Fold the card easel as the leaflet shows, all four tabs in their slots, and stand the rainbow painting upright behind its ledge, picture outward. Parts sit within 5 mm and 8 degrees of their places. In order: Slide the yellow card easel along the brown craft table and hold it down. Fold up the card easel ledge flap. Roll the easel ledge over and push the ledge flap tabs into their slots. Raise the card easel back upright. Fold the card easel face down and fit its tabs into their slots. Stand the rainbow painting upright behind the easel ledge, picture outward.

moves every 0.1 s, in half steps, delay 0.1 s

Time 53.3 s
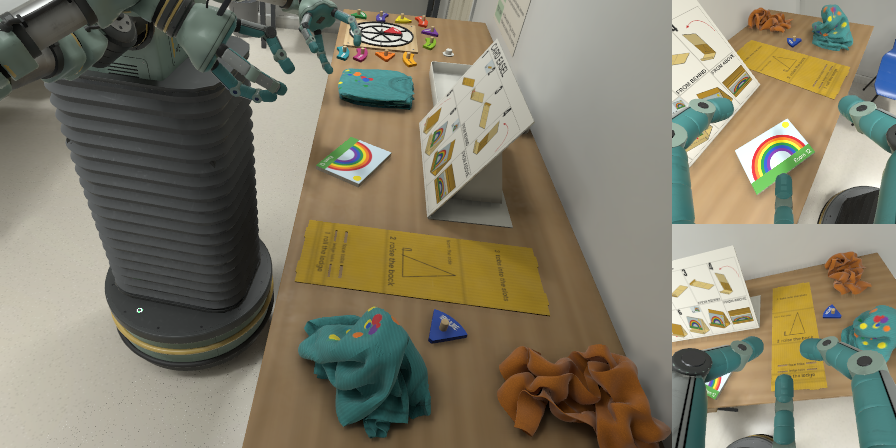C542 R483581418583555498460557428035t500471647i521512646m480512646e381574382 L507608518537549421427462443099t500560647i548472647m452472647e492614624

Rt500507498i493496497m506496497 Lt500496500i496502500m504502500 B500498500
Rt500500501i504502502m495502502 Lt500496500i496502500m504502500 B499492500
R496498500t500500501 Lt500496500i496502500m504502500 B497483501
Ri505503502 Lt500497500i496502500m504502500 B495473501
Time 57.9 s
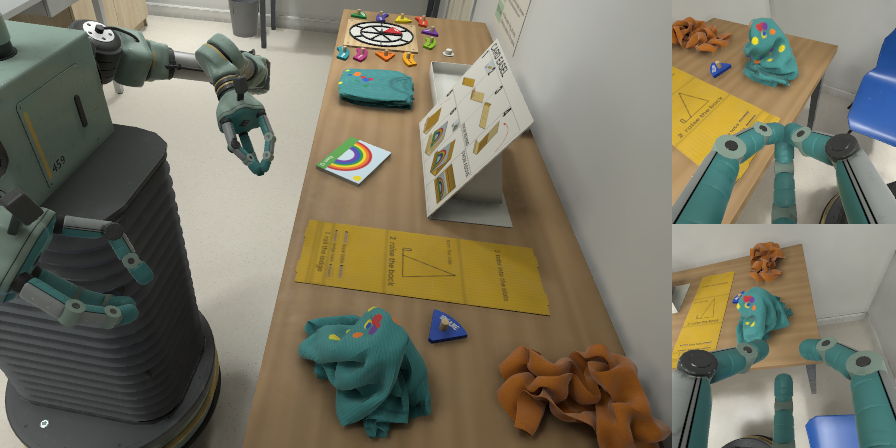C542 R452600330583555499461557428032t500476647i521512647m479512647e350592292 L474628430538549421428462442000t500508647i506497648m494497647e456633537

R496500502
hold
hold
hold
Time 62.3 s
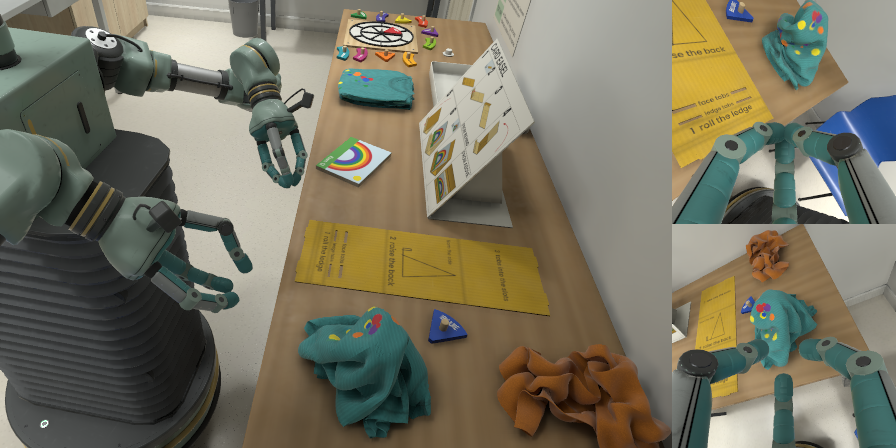C542 R477611347579561497447566447032t500476647i521512647m479512647e389598294 L489632427532558425492423437000t500508647i506497647m493497647e461639527

R544566606516516505500 L553518486485452573500m504503497
R541568608514514504500 L555522487486450571500
R533570608514514504500 L559526490489448571500
R525570610516514505500e609504575 L557530489489446571500i496503497
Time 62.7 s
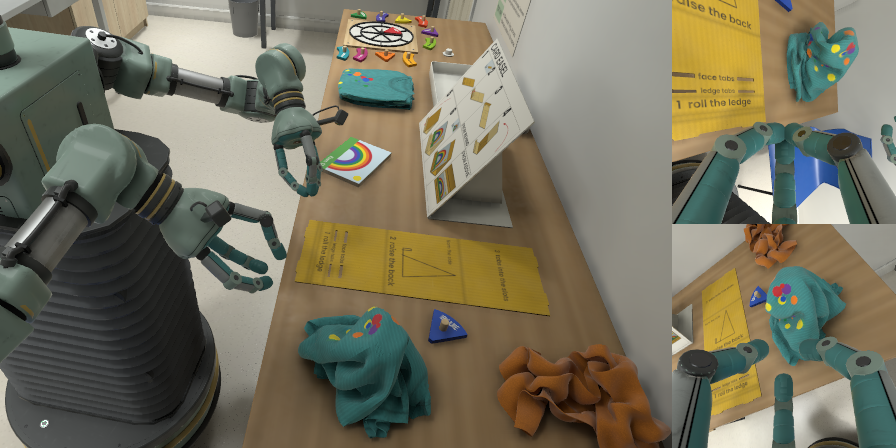C542 R484622364577564495440569458032t500476647i521512647m479512647e411599303 L498635425526564427541424449000t500508647i506497647m493497647e463642519

R515570611516514505500e596468577 L557532489490446569500e509516444
R506572610516516505500e588432586 L555536487490444569500
R496574608514516504500e585418598 L557540489491444567500t500497498
R488578606516516505500e581418615 L557544489493442567500
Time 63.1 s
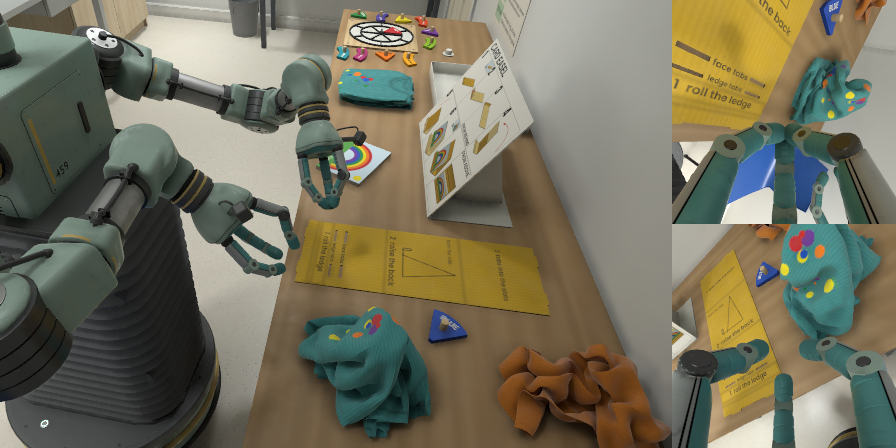C542 R487634383574567495435570470032t500476647i521512647m479512647e428596315 L508641423521569430580447472000t500508647i506497647m493497647e465644511

R480578603516516505500e578428627 L558544487493442567500
R474578602516518505500e576444635 L556548486496442566500e513490454
R466578599517520506500e570464644 L556550486496440566500e513484456
R458578597517522506500e565484645 L557552489498440563500e516474463
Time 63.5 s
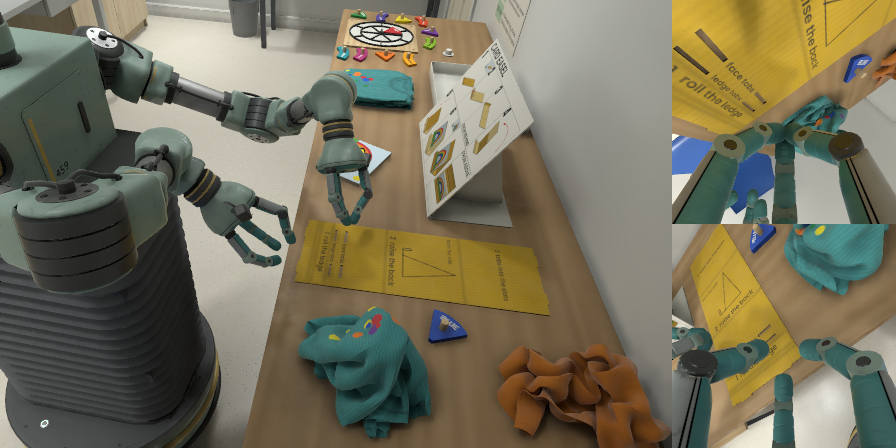C542 R484648400572569493431570482032t500476647i521512647m479512647e441583335 L517650421516573434598482504000t500509646i506497647m493497647e466645502

R449578593520522506500e557500642 L552550488499440561500e515478457
R441576586520524506500e549518637 L550548489501444555500m505503497
R443568575518522505500e538526621 L541542491501452548500
R449556562516520505500e528532598 L533534492500462538500e511478464
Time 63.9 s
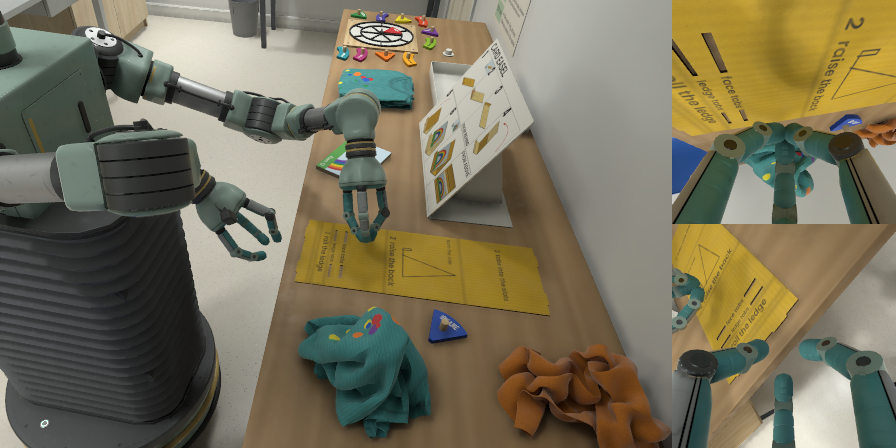C542 R476661415569572492428569498032t500476647i521512647m479512647e451581360 L527658419511577437592516536000t500509646i506497647m493497647e469641496

R461540544511514505500e517528567 L523524493500472526500e508480476
R472526530508510503500e511522542 L515514495501480517500
R483514515e506514520
Lt500496498
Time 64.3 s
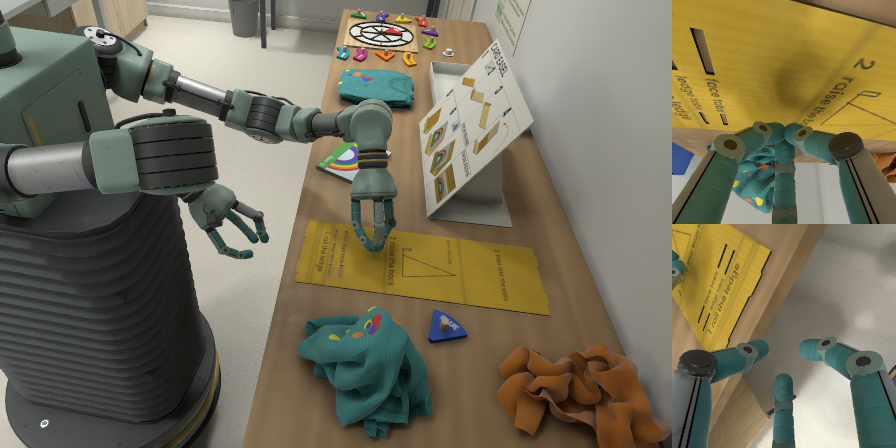C542 R470668422567574491427567509032t500476647i521512647m479512647e454585375 L531663419508579439581530550000t500509646i506497647m493497647e470638492

R496500502502500501500
L498496499500500500500
hold
hold
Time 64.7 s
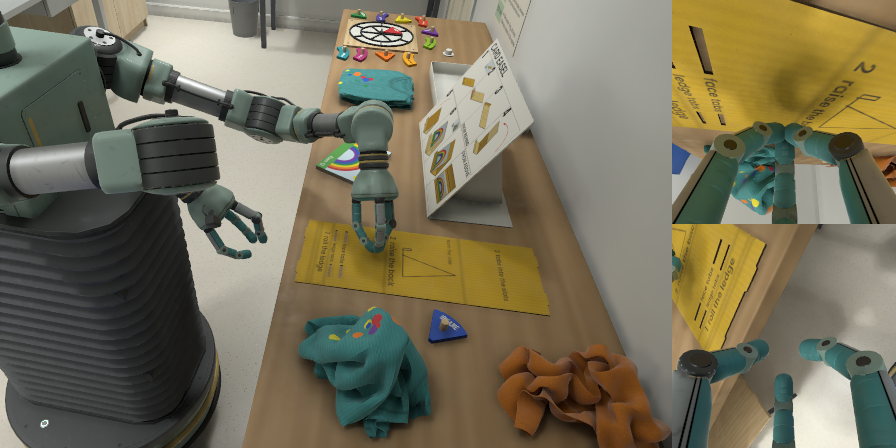C542 R469669423566574491426567510032t500476647i521512647m479512647e455586376 L531663418508579439581531550000t500509646i506497647m493497647e470638491

hold
L497498501
hold
R499496497
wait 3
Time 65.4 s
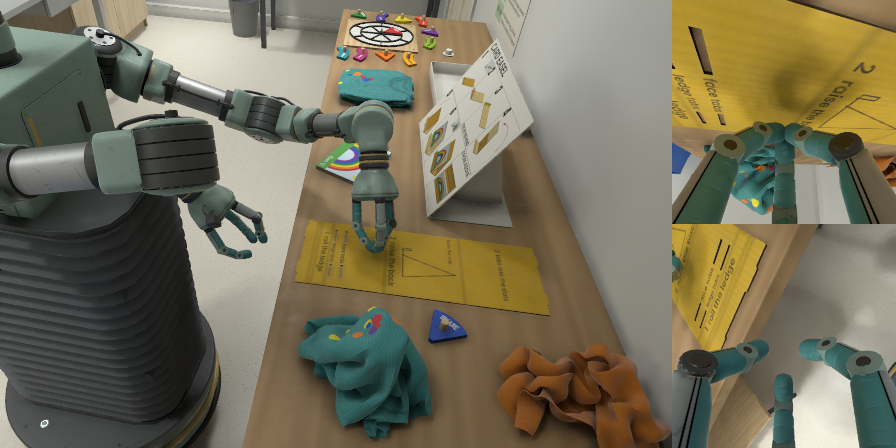C542 R470669423566574491426567510032t500476647i521512647m479512647e455586375 L531663419508579439581531550000t500509646i506497647m493497647e470638491

R498498499 L497510498
L496524495
R498500499 L496536495
R498500499499500497500e500496504 L498536496
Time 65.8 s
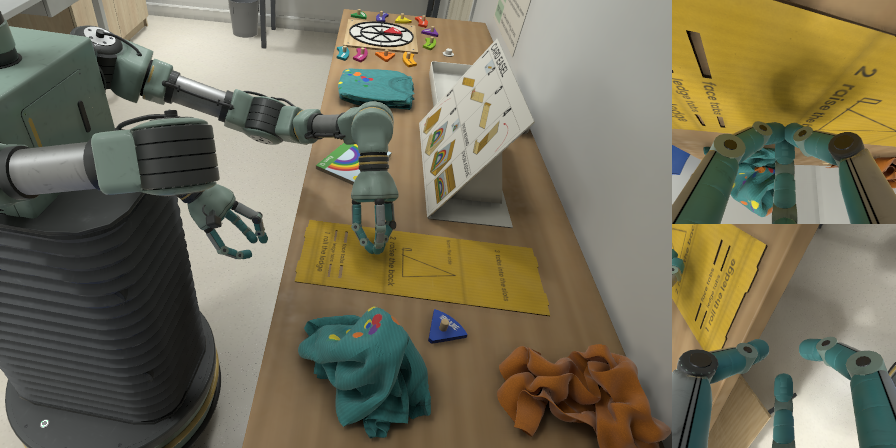C542 R470669423566574491426567509032t500476647i521512647m479512647e455586375 L531666418508579439581531550000t500509646i506497647m493497647e469640491

R498502499e499490509 L497530498
R498502499e498486515 L496528500t500493497i490506494m510506494
R498504496499500497500e498486515 L487528499t500485492i480512485m521513485
R499506497500500496500e498486518 L474528500t500477485i471518474m530518474
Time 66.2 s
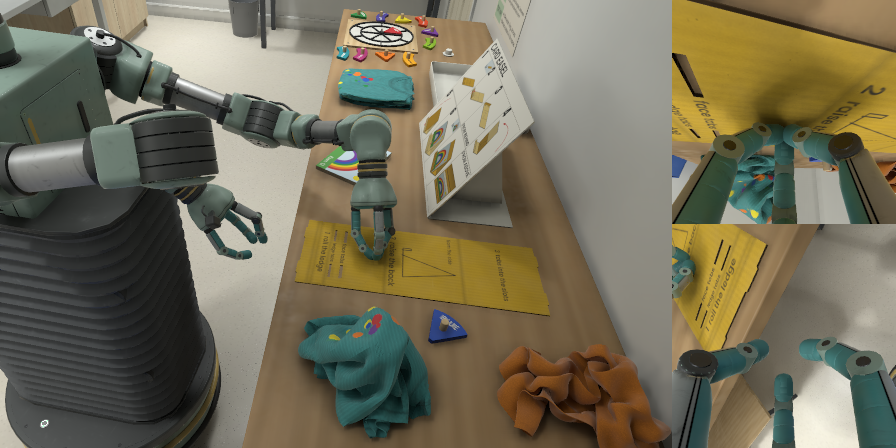C542 R469669423567573491427568509032t500476647i521512647m479512647e454584378 L531668418509578438581530550000t500506645i505496646m493496647e469641491

R499506497e496486526 L453526503m530518474
R498504499500500496500e496484526 L435526506m530518474
R498504499e495486527 L425524510502500504500t500479487i472519475
R498504499499500497500e496490521 L424524509
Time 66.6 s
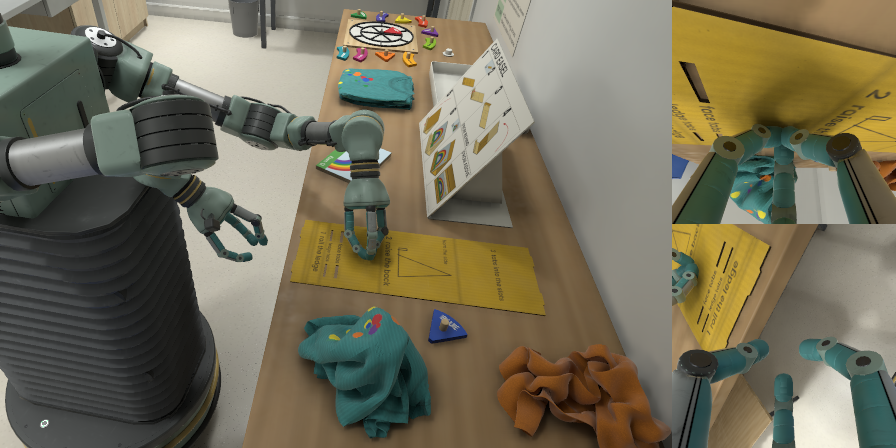C542 R470670422569572491429569509032t500476647i521512647m479512647e454582381 L527668419510578438581530550000t500504644i504495646m494496646e467645494

R498502499e495492518 L435524506i471519475m531518474
R498502499499500497500e498494515 L448526503
Re498496511 L464530501
L477536500
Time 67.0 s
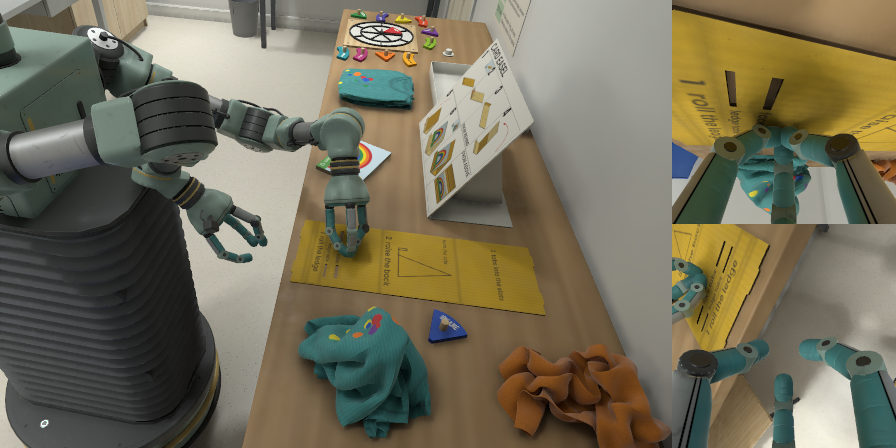C542 R470671422570571491430570509032t500476647i521512647m479512647e453580385 L518668420511578438581529551000t500504644i504495646m494496647e464650500

L484538499
hold
hold
hold
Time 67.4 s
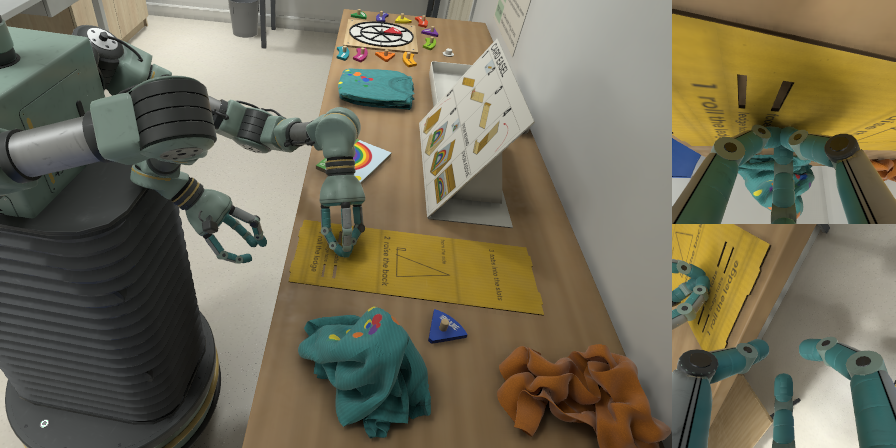C542 R469671422570570491430571509032t500476647i521512647m479512647e453579386 L516669420511577437581529550000t500503644i503494646m494496647e463651500

hold
R501500498
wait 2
R501500498 L481536500
L471534501
L456532503
L440530505
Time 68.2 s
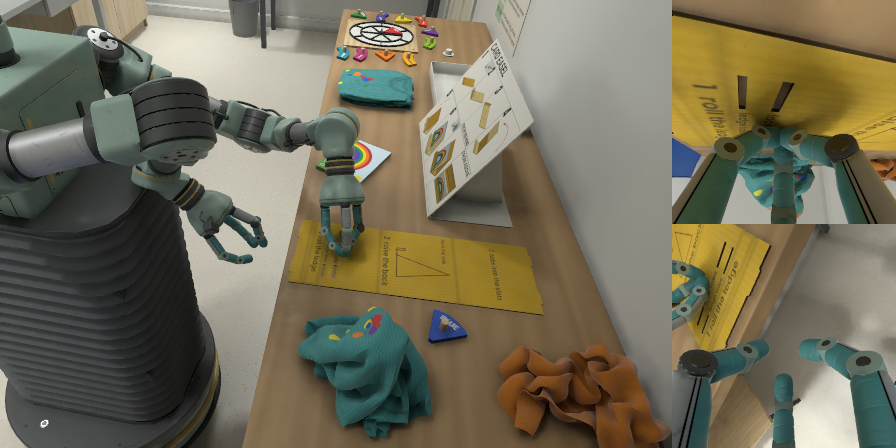C542 R470671422570571491430571509032t500476647i521512647m479512647e453579386 L516669420511577437581529550000t500503644i503494646m493496647e463652501

L433528505
L430526506
L441524503
L454522502
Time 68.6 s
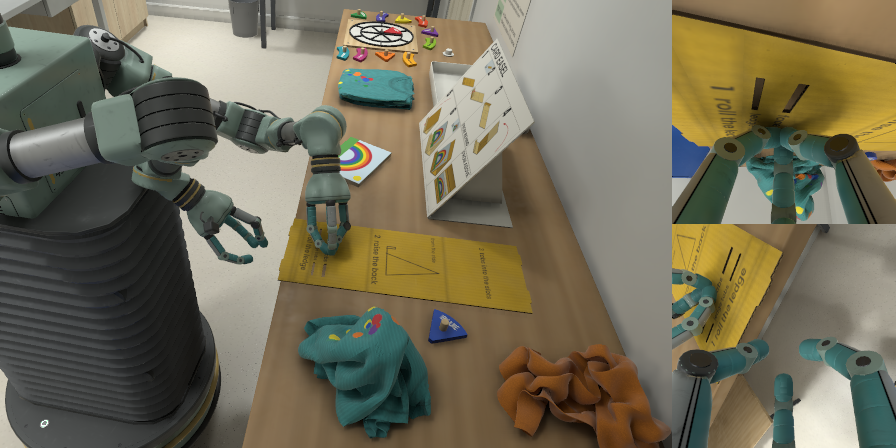C542 R470672422570571491430571509032t500476647i521512647m479512647e453579386 L508669421511577438581529551000t500503644i503494646m494496647e460655505

R499498497 L471514498
L483504497
L503492492
L523484491502500504500i471520474
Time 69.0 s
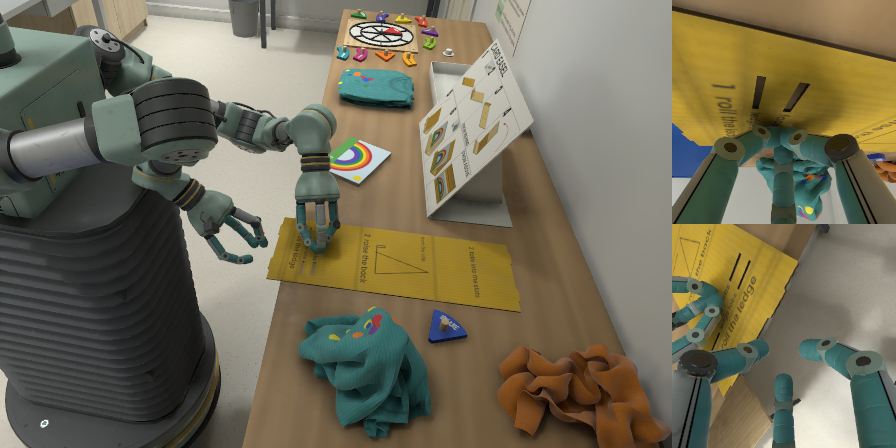C542 R470672422570571491430571509032t500476647i521512647m479512647e453579386 L503668422510578438581530551000t500504645i504495646m494496647e460655506

R498498496 L552484488
L570490487m531518473
L560506491t500478485
L538524493e504500472
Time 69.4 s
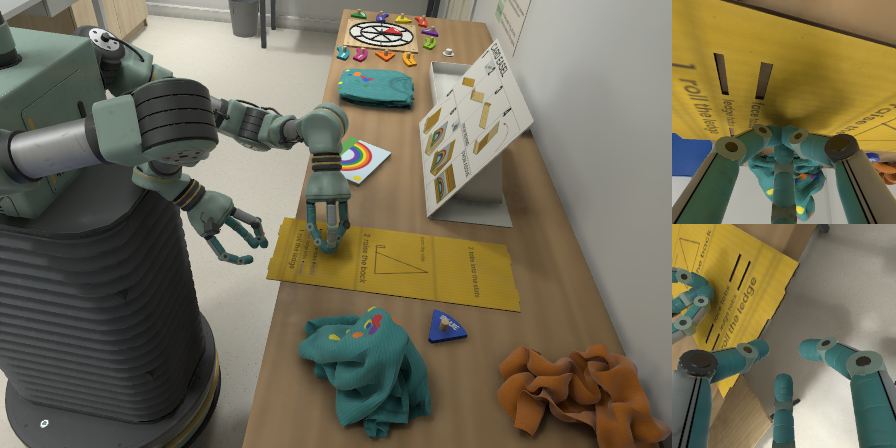C542 R470672422570571491430571509032t500476647i521512647m479512647e453579386 L512667420508579439581531551000t500505645i504495647m494497647e464650502

L517534496
L504538498
L500538500
Lt500480487
